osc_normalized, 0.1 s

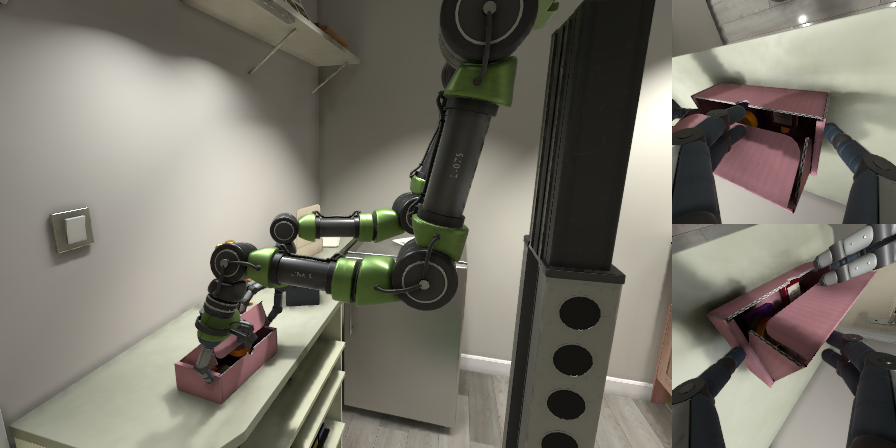R 567 60 101, 29 65 -70, 27 65 71, 85, tips 0 -52 145, 12 51 146, -12 50 147. L 542 220 85, 16 -40 -90, 26 90 -35, 85, tips 0 52 145, 12 -50 147, -12 -50 146. Base. Camera 106 833 540, 29 -93 -23, -95 -30 0

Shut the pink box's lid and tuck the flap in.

[-0.009, 0.016, -0.011, -0.092, -0.011, 0.047, -0.28, 0.000, 0.000, 0.000, 0.000, 0.000, 0.000, 0.000, 0.000, 0.000, -0.010, -0.006, -0.011, 0.043, -0.042, -0.028, -0.10, 0.000, 0.000, 0.000, 0.000, 0.000, 0.000, 0.000, 0.000, 0.000, 0.000, 0.000, 0.000]
